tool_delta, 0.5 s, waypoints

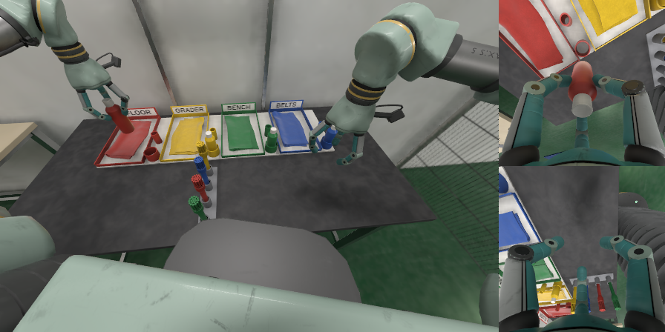R 219 325 307, 0 100 0, -60 0 -80, 62, tips 0 -39 146, 33 20 146, -34 19 146. L -428 315 462, 0 100 0, 100 0 8, 36, tips 0 27 146, 21 -13 146, -22 -13 146. Base. Head 8 52. Camera 1384, 0 79 61, 100 0 0

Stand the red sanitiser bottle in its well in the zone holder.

R502498501500500500501t500500500i500500500m500500500 L500503498500500500485t500487495i484509493m515508493 B497514499
